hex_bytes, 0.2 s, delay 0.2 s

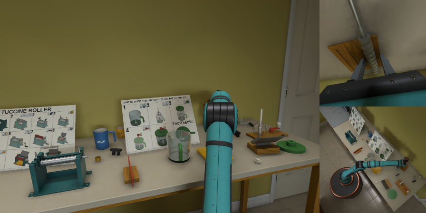R 349 445 1278, -13 94 31, -92 0 -39, 43. Base. Camera 472, -1 23 97, 100 3 0

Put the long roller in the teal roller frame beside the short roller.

7FF8088017EA801809FFF800800800
